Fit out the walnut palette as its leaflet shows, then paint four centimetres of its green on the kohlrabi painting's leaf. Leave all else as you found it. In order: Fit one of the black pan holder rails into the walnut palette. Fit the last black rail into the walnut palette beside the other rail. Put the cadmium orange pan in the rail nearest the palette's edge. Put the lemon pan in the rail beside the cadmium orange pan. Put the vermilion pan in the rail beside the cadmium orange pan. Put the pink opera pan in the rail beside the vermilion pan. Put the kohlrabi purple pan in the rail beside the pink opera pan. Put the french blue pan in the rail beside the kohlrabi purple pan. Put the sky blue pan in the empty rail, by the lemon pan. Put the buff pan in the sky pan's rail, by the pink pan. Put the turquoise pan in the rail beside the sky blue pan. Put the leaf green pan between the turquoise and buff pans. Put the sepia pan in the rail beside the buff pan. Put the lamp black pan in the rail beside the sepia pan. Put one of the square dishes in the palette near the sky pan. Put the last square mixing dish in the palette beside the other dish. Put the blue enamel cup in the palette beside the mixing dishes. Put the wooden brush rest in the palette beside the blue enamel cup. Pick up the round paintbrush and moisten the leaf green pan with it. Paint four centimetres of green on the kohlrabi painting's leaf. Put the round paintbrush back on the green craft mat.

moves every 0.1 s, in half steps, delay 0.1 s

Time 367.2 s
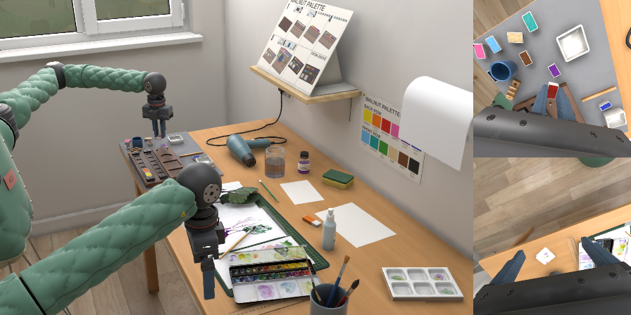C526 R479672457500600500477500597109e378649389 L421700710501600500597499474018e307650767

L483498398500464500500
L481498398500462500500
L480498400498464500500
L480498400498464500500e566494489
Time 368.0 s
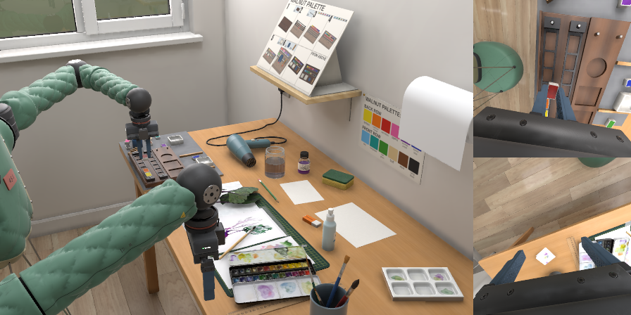C526 R479672457500600500477500597109e378648389 L413700666501600500596499529018e331647764

L494526485500486500500
L497514495500496500500
L498504502
hold
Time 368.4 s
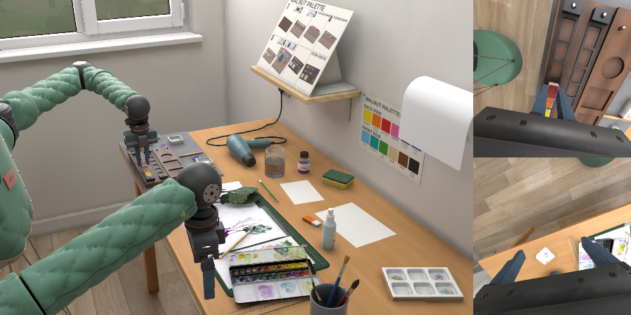C526 R479672457500600500477500597109e378648389 L412705662501600500592499538018e336649762

hold
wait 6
L498500502
hold
hold
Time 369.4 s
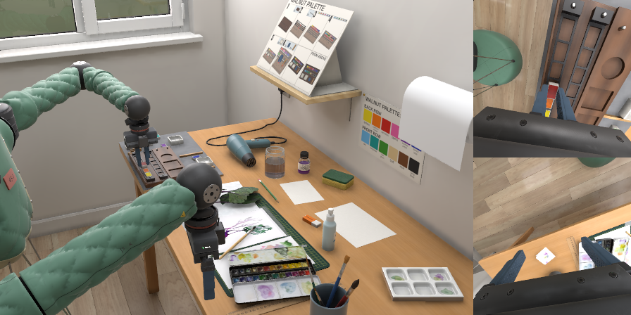C526 R479672457500600500477500597109e378648389 L412705662501600500593499538018e336649763

hold
L497500504
L497504504
L495506503
L496504501
L498504502
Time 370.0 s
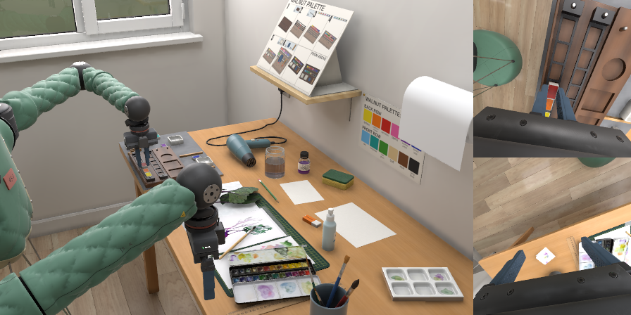C526 R479672457500600500477500597109e378648389 L412706663501600500593499538018e335650763

L498506500
L498506500
L498506502
hold
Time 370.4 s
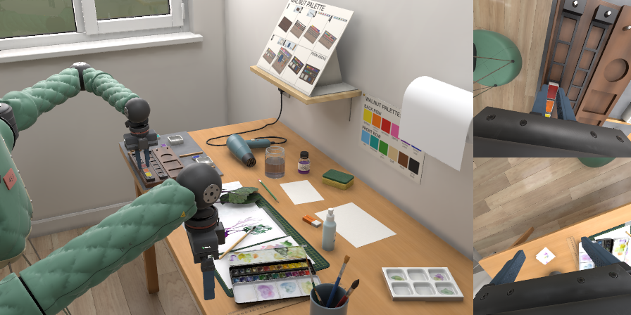C526 R479672457500600500477500597109e378648389 L412708663501600500593499538018e335650763

hold
L498500502500500500510
L498500502500500500509
hold
hold
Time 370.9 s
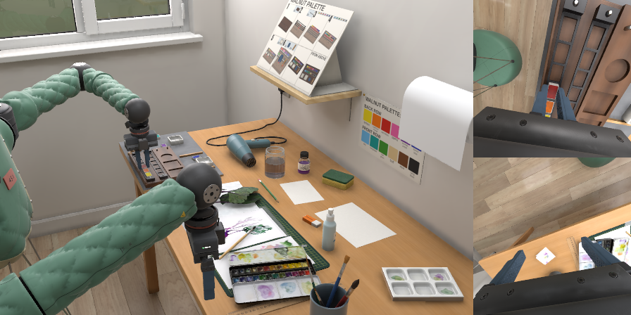C526 R479672457500600500477500597109e378648389 L412708663501600500593499538025e335650763

L497484504500502500500
L497458506500504500500
L486452528500510500500
L470468566500514500500
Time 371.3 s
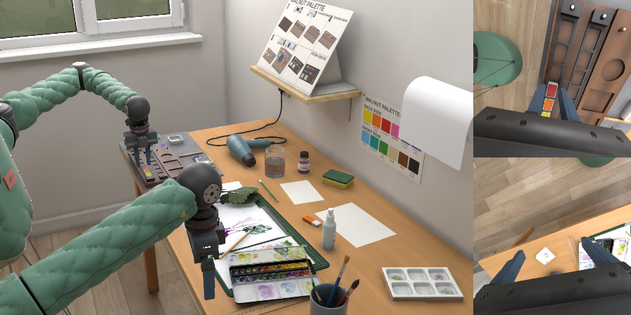C526 R479672457500600500477500597109e378648389 L412704663500600500593500537027e334649763

L460486593500516500500
L456496605500518500500
L457498603500518500500
L457498599500516500500
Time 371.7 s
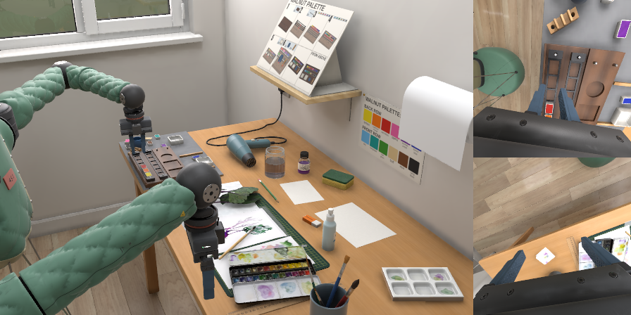C526 R479671457500600500477500597109e378648389 L405700681500600500597500525027e312650767

L457498599500516500500
L457500599500518500500
L457498603502518500500
L457498599502516500500
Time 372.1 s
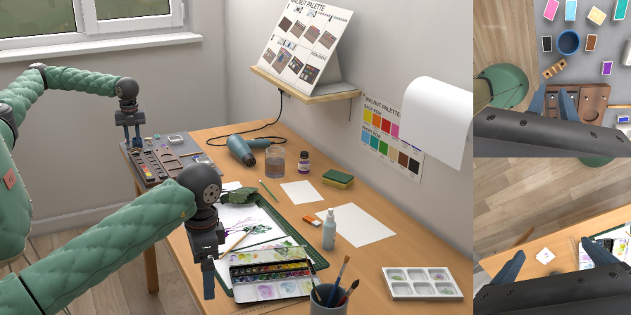C526 R479672457500600500477500597109e378648389 L395700703500600499599500512027e286651767

L457498601500516500500
L457500601500516500500e423510485
Re510508501 L464510580502514500500e445514486
L477528549502512500500
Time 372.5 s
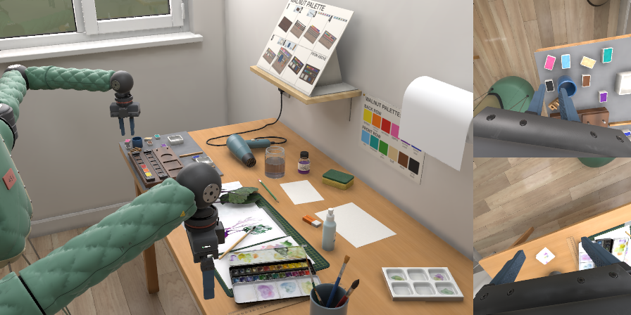C526 R479671457500600500477500597109e378649389 L386700725500600499600500499027e266652764

L491530523502508500500
L497522508
L500508500
L498502498
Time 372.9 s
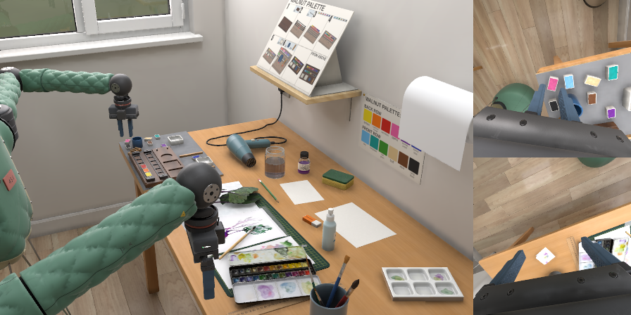C526 R479672457500600500477500597109e378649389 L384706732500600500600500493027e261654762

hold
hold
hold
hold
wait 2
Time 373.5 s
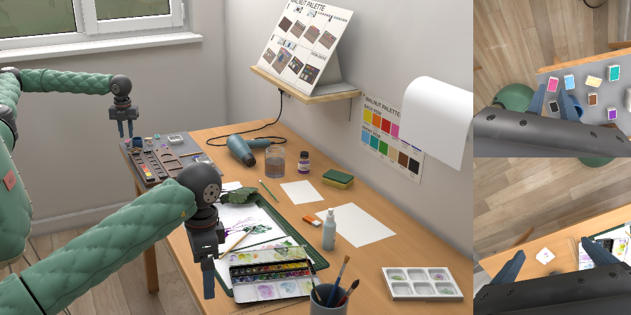C526 R479672457500600500477500597109e378649389 L384707732500600500600500493027e261654762

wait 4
L500508498
L500520498
L498524500
L498520500
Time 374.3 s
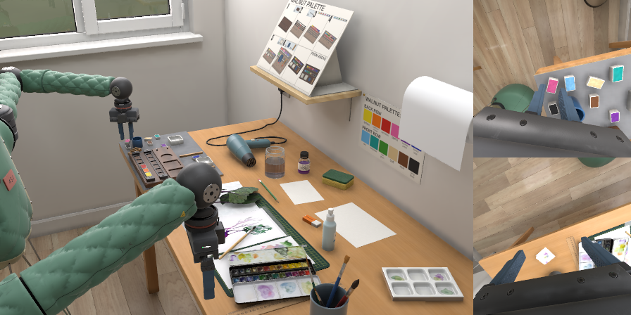C526 R479672457500600500477500597109e378649389 L384710732500600500600500493027e262654762

L498510500
hold
hold
L498498500498500498473
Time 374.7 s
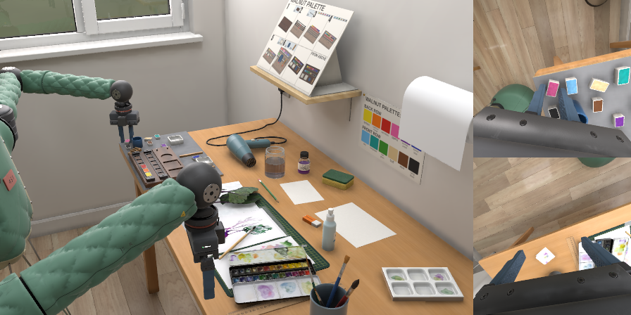C526 R479672457500600500477500597109e378649389 L384712732500600500600500493027e261654762

hold
L498498502500500500500
hold
L500494500
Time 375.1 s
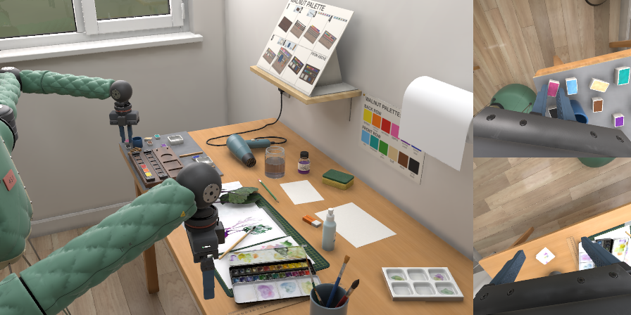C526 R479671457500600500477500597109e378649389 L384712732500600500600500493018e261654762

L500476500
L498454500
L499442496500498500500
L502442488500496500500
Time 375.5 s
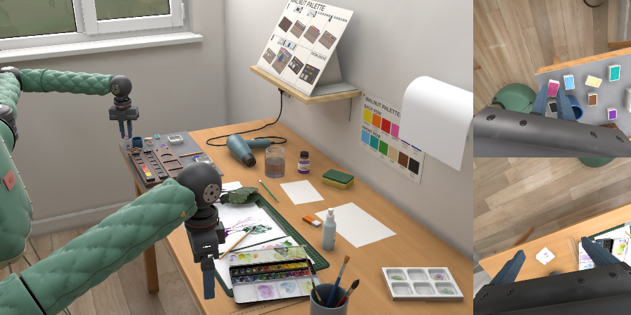C526 R479672457500600500477500597109e378649389 L384706732500600500600500493018e261653762

L516458460500490500500
L529478427500484500500
L537492410500482500500
L538496407500482500500
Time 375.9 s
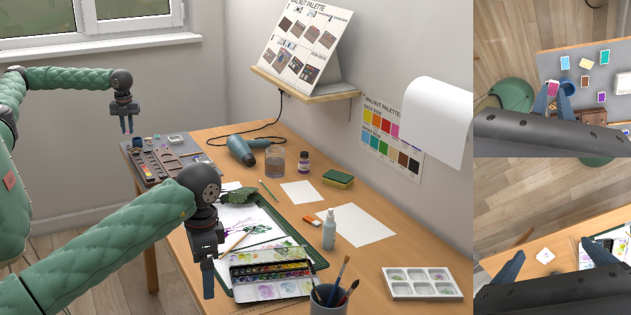C526 R479671457500600500477500597109e378649389 L388699721500600500600500502018e268653764

L536498408498484500500e593492514
Re503492505 L535498410498484500500e595486512
L535498410498484500500e600486507
L536498408500484500500
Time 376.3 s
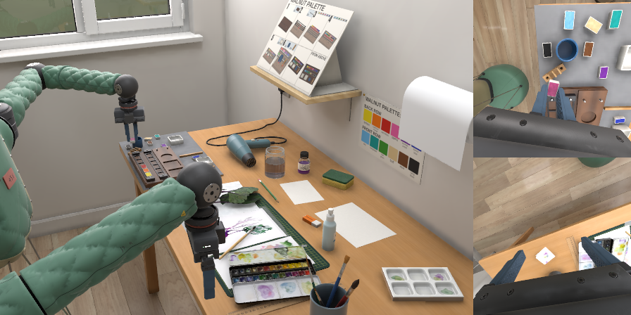C526 R479671457500600500477500597109e378648389 L397699701500600500599500515018e287651767

L535498410500482500500
L536498408498482500500
L536500408498482500500e617492489
L533504416500484500500e611492486
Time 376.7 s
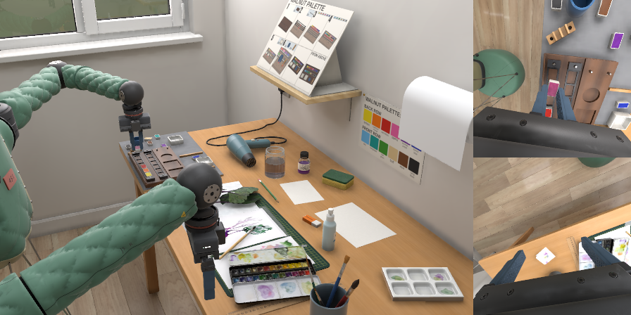C526 R479672457500600500477500597109e378649389 L405699680500600500596500529018e310649767

L523518443500486498500e577496487
L510532473498490498500
L501528494498494500500
L498512502
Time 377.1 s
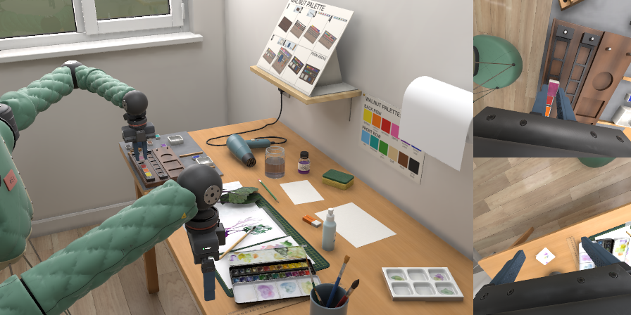C526 R479672457500600500477500597109e378649389 L410704669500600500593500537018e326649765

L498506502
hold
hold
hold
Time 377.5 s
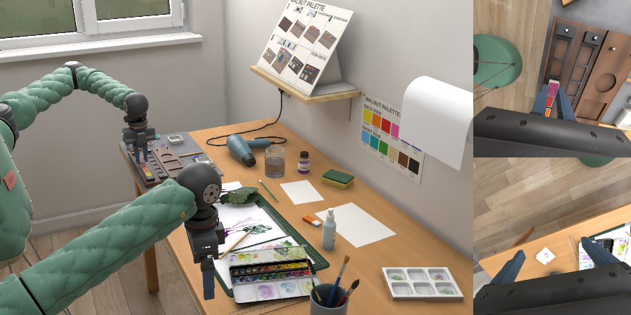C526 R479672457500600500477500597109e378649389 L410705669500600500593500538018e327649765

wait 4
L496502499
L496504499
L498506502
L498506502
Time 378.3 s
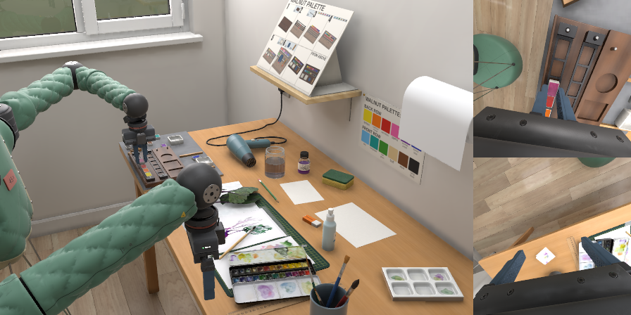C526 R479672457500600500477500597109e378649389 L409706669500600500593500538018e327650765

L498506502
L498504502
L498504502
L498504502
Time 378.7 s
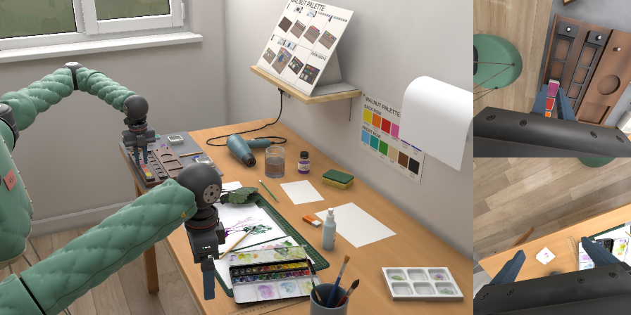C526 R479672457500600500477500597109e378649389 L409708669500600500593500538018e326650765

hold
hold
L500502500500500500510
L500502500500500500509
L498502502
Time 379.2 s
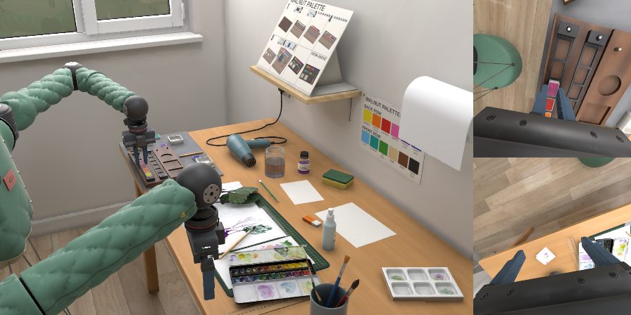C526 R479672457500600500477500597109e378649389 L409708669500600500593500538018e326650765

hold
L499486504
L501462510
L507456533
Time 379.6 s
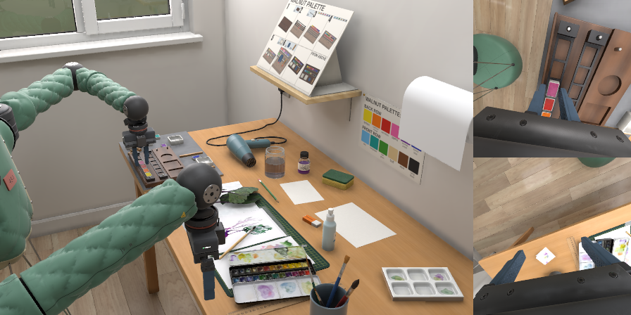C526 R479672457500600500477500597109e378649389 L409707670500600500593500538027e326650765

L516474569500498500500
L522490596500496500500
L525496605e452502507
L525498603500498500500e459498506
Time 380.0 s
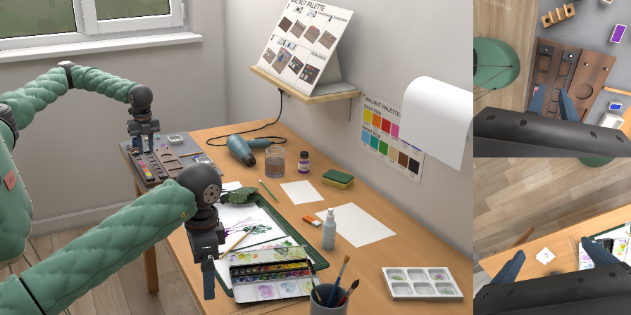C526 R479672457500600500477500597109e378649389 L413701683500600500592500539027e318650766

L527498603
L528498601502498498500
L527498605502496498500
L521508588
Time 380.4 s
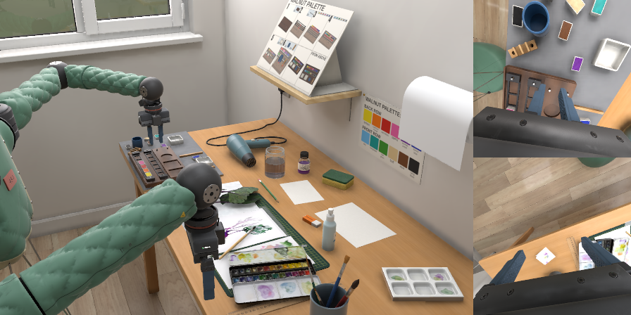C526 R479672457500600500477500597109e378649389 L419701705500600500592500540027e309650767

L512524554500498500500
L506528527
L501516510
L498506502
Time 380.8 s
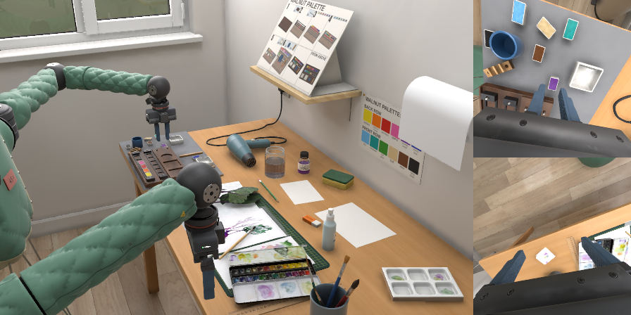C526 R479672457500600500477500597109e378649389 L423706719500600499591501542027e306652767

L498502498
hold
hold
hold
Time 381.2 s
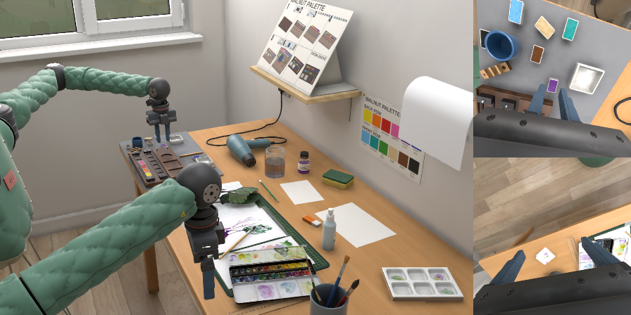C526 R479672457500600500477500597109e378649389 L423707719500600500591500542027e306652767

hold
L498498502
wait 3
L498510502
L498520502
L498524502
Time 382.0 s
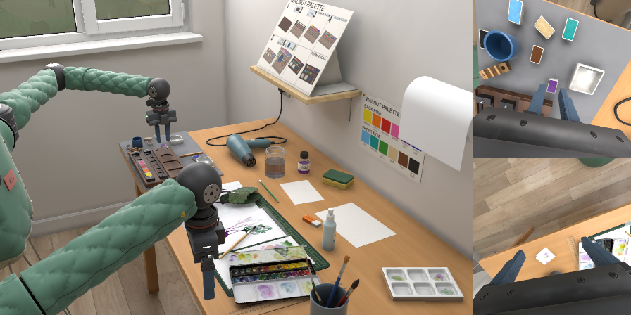C526 R479672457500600500477500597109e378649389 L423708719500600500591500542027e306652768

L500520502
L498512502
L498502500e508496501
Le508496501
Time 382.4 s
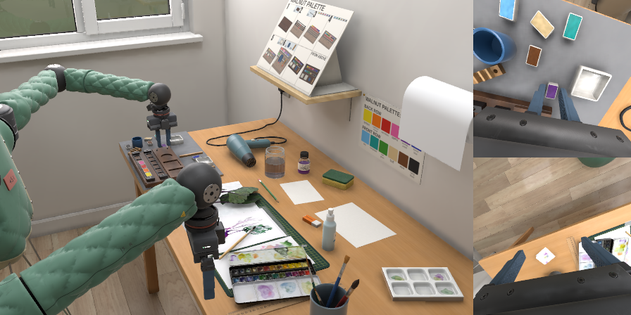C526 R479672457500600500477500597109e378649389 L423712719500600500591500542027e306653768

hold
L498498502500500500473
hold
L498498500
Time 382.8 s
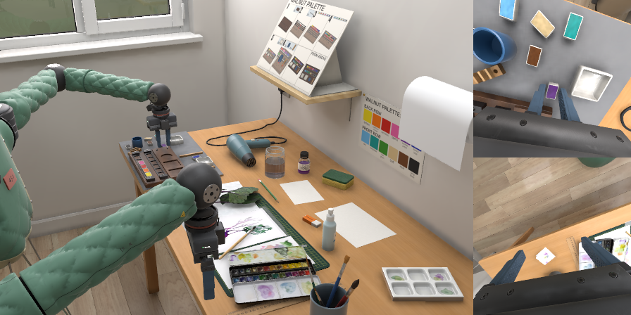C526 R479672457500600500477500597109e378649389 L423712719500600500591500542027e306653768

hold
L498494500
L498474500
L498452498
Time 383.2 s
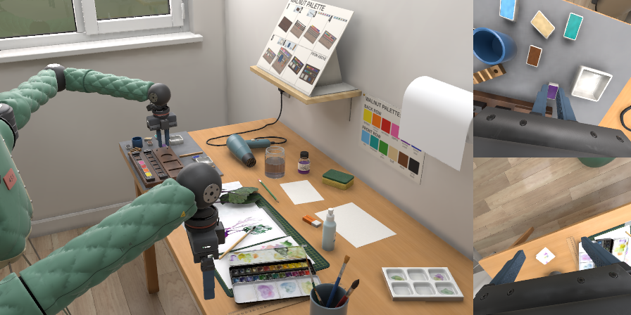C526 R479672457500600500477500597109e378649389 L423712719500600500591500542018e306653768

L491442480
L480442459500502500500
L469462433
L460486411500502500500e516490498
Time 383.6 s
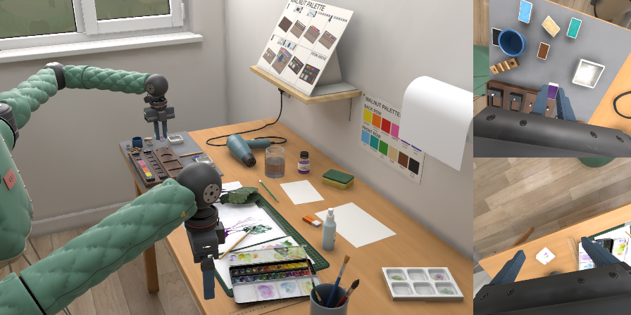C526 R479672457500600500477500597109e378648389 L421701715500600500591500541018e306651767

L458498403
L458498403498502500500
L456498401498504500500
L457502407
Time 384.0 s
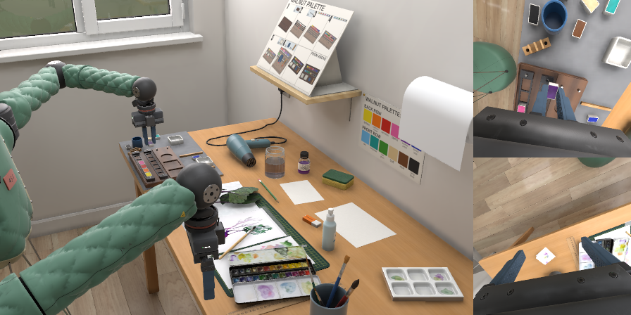C526 R479672457500600500477500597109e378649389 L413700694501600500592499540018e309649767

L469516433500502502500
L481528463
L490526482498502500500
L495514495
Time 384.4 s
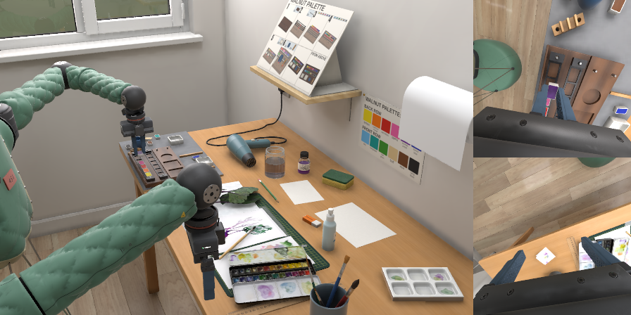C526 R479672457500600500477500597109e378649389 L406703679500600501592500538018e315650767

L498504502
hold
L500500502
hold
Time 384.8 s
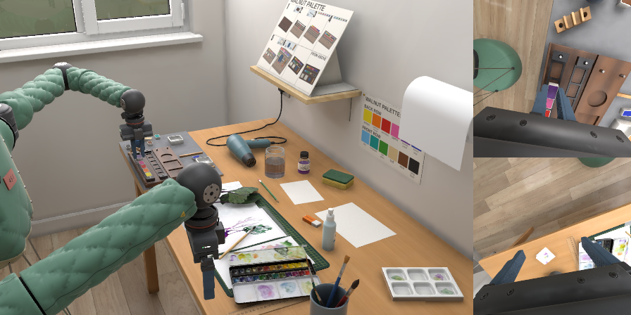C526 R479672457500600500477500597109e378649389 L406705678501600500593499538018e315651767

hold
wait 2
L497500504
L495504503
L495506503
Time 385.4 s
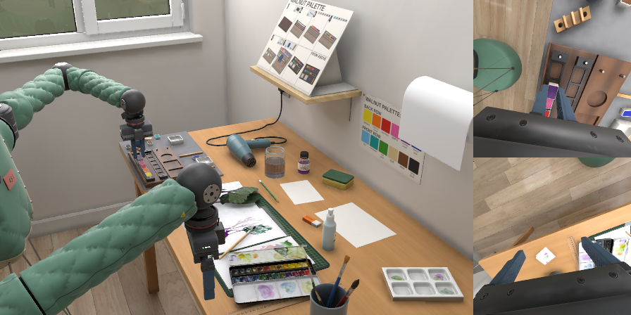C526 R479672457500600500477500597109e378649389 L406705679501600500593499538018e315651767

L498506502
L500504502e508494497
L498504500
L498504500
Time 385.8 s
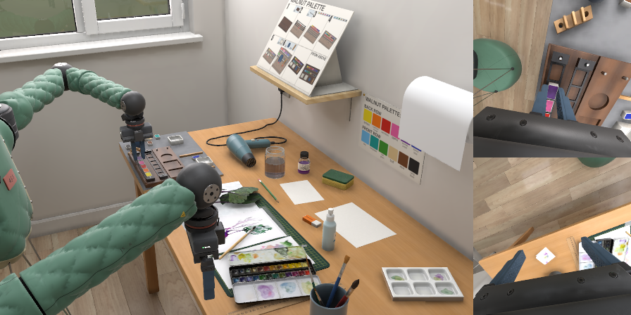C526 R479672457500600500477500597109e378649389 L406707679501600500593499538018e315651767

L498506502
hold
hold
L498502502500498502510
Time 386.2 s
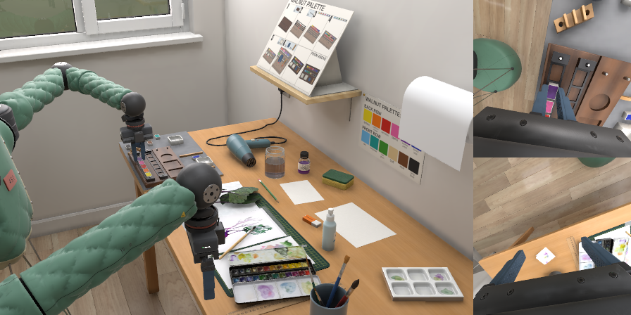C526 R479672457500600500477500597109e378649389 L406708679501600500593499538018e315651767

L498502502500498502509
L498502502500500500500
hold
L500488502500504498500
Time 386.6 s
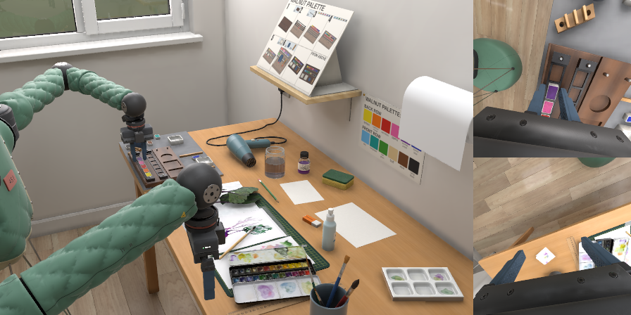C526 R479672457500600500477500597109e378649389 L406708679500600500592500539027e315651767

L502470502500510500500
L510466503500520500500
L525474506500530500500
L539486510500534500500
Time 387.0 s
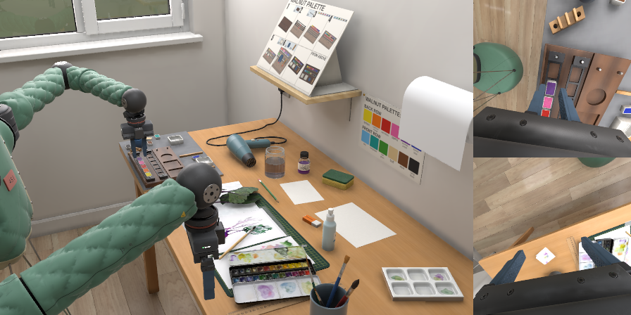C526 R479672457500600500477500597109e378649389 L407704679500600500595500531027e316650767

L547494513500536500500
L549498513500536498500
L547498511500534498500
L549498511500536500500
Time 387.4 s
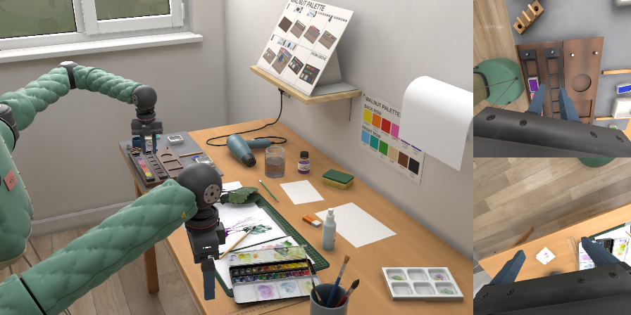C526 R479672457500600500477500597109e378649389 L417702681500600500600500505027e322650766

L551498513500536500500e542494492
L551498513500536498500
L549498511500534498500
L547500511500534500500
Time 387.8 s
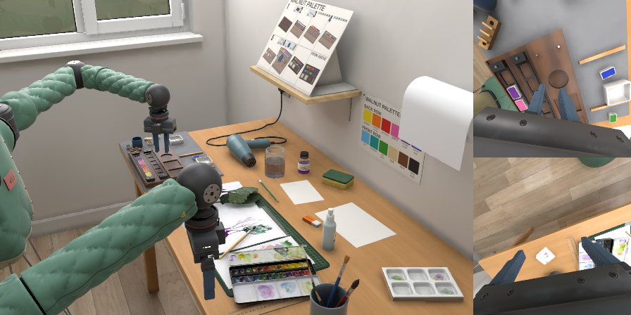C526 R479672457500600500477500597109e378649389 L428702684500600500597500477027e330649764

L549498513500536500500
L549498513500536498500
L549498511500534498500
L549496511500534498500e542496486
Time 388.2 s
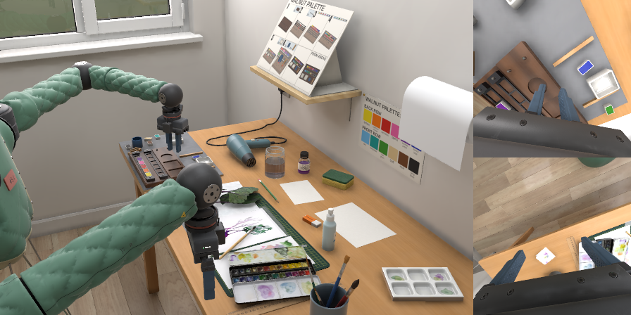C526 R479672457500600500477500597109e378649389 L439703686499600500587500452027e338649762

L549496511500536498500e545494484
L547498513500536500500
L547502513500536500500
L539508512500532498500
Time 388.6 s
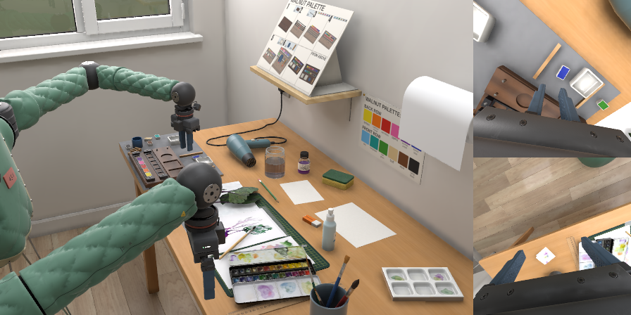C526 R479671457500600500477500597109e377647389 L451702689499600500571500430027e346648759

L527516506500532498500
L514518504500524498500
L504512503
L498506502500502500500
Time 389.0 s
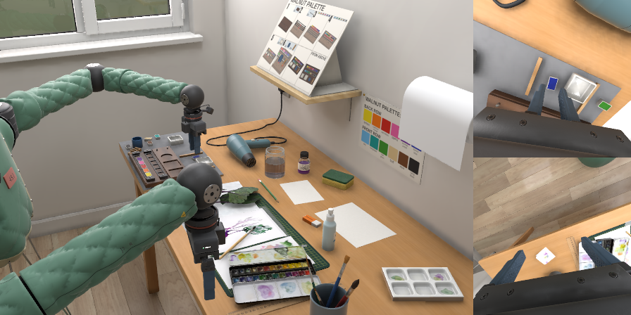C526 R479672457500600500477500597109e377648389 L457706690500600500553500415027e350650758

hold
L498500500
hold
hold
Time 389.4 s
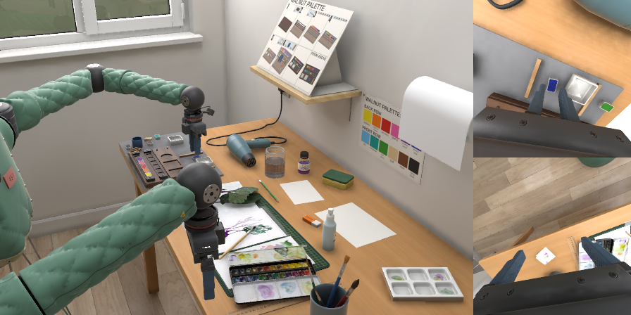C526 R479672457500600500477500597109e377648388 L457707690500600500553500415027e350651757

hold
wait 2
L500508502
L499518504
L499524504
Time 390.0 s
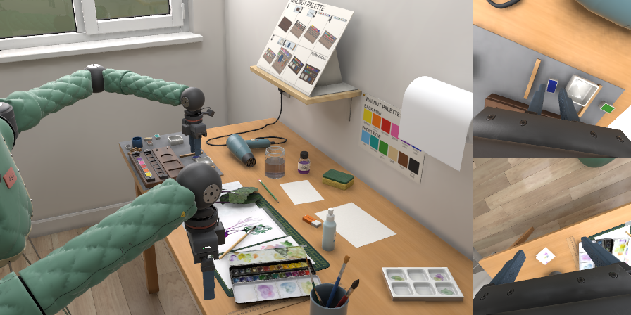C526 R479672457500600500477500597109e377648389 L458708690500600500553500415027e351651757

L499522504
L498512502
hold
hold
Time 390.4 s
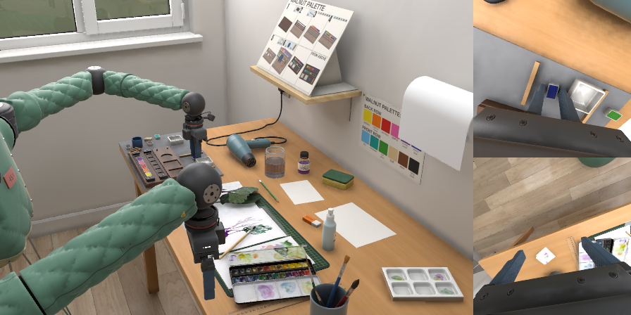C526 R479672457500600500477500597109e377648389 L458713691499600500553500415027e351653757

hold
L500496502500502498473
hold
L498498500500500500500
hold
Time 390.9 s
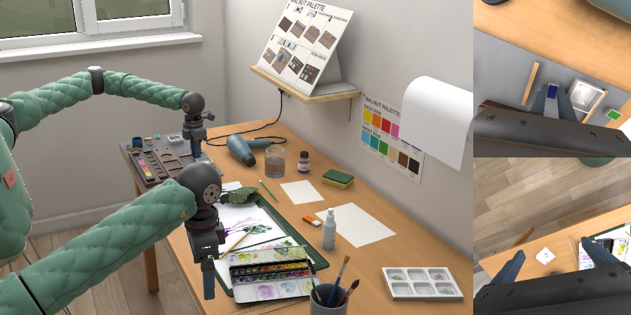C526 R479672457500600500477500597109e377648389 L458712691500600501552500415018e350653758

L498486500
L498462502498498500500
L496444501500488500500
L490444501500474500500
